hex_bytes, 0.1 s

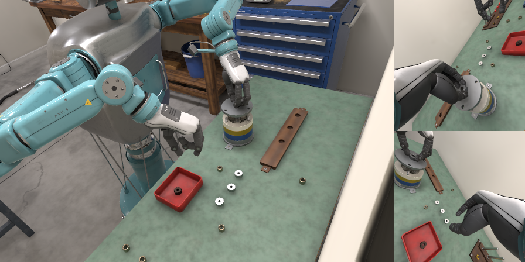R -83 437 437, 0 100 0, 99 0 -13, 13, tips 15 27 124, 16 67 126, 7 43 74. L 50 466 653, -2 100 -4, -48 2 88, 14, tips 15 -32 124, 24 -60 126, 6 -61 125. Base. Camera 606, -9 65 75, 99 14 0

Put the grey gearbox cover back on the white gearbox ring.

800800800800800800DE88008008008008008008008008007FC7FF80D800800800FFF800800800800800800800800800800800800
